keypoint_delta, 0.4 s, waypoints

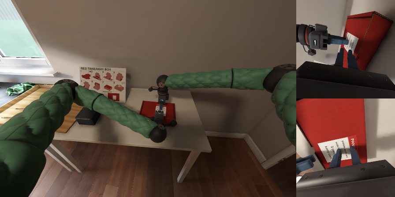R 95 551 597, 0 100 0, 14 0 99, 28. L 74 526 502, 14 33 93, -3 94 -33, 13. Base. Head 5 38. Camera 644, 0 62 78, 100 0 0

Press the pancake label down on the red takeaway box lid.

R496480474500501500500501500 L429449508494543472480551486
